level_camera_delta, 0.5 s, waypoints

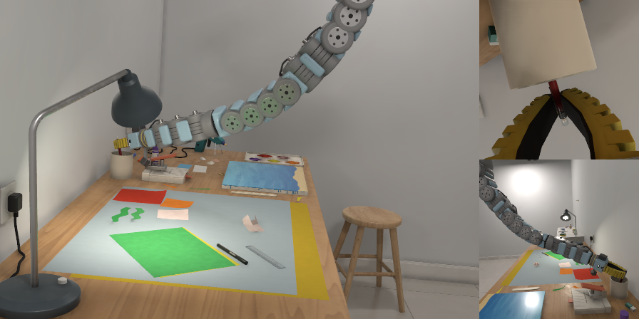R -395 440 2197, -78 31 54, -57 0 -82, 7. Base. Camera 555, 2 21 98, 100 -8 0

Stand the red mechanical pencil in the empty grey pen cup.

R500500500500500500543 B500500500
